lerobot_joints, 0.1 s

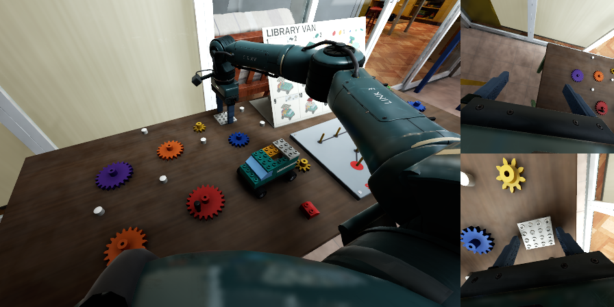R joints 92 28 -98 51 -84 86 -69, 616 -263 22, 0 0 -100, 100 2 0, 74. L joints 16 105 29 112 107 -94 28, 369 401 340, 56 1 -83, 0 -100 -1, 110. Torso joints 229. Base. Head -26 46. Camera 102 -35 398, 63 -30 -72, -44 -90 0
{"right_j1.pos": 92.1, "right_j2.pos": 28.4, "right_j3.pos": -98.2, "right_j4.pos": 51.3, "right_j5.pos": -84.2, "right_j6.pos": 85.7, "right_j7.pos": -68.8, "right_grip.pos": 67, "left_j1.pos": 16.0, "left_j2.pos": 105.4, "left_j3.pos": 29.1, "left_j4.pos": 111.6, "left_j5.pos": 106.9, "left_j6.pos": -94.1, "left_j7.pos": 28.2, "left_grip.pos": 100, "t1.pos": 229.3, "forward.pos": 0.0, "left.pos": 0.0, "turn_left.pos": 0.0, "pan.pos": -25.8, "tilt.pos": 45.9}

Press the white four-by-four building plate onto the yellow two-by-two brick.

{"right_j1.pos": 91.2, "right_j2.pos": 28.3, "right_j3.pos": -98.3, "right_j4.pos": 51.2, "right_j5.pos": -84.4, "right_j6.pos": 84.8, "right_j7.pos": -68.8, "right_grip.pos": 67, "left_j1.pos": 16.1, "left_j2.pos": 105.4, "left_j3.pos": 29.1, "left_j4.pos": 111.6, "left_j5.pos": 106.9, "left_j6.pos": -94.1, "left_j7.pos": 28.2, "left_grip.pos": 100, "t1.pos": 229.4, "forward.pos": 0.0, "left.pos": 0.0, "turn_left.pos": 0.0, "pan.pos": -25.7, "tilt.pos": 45.9}
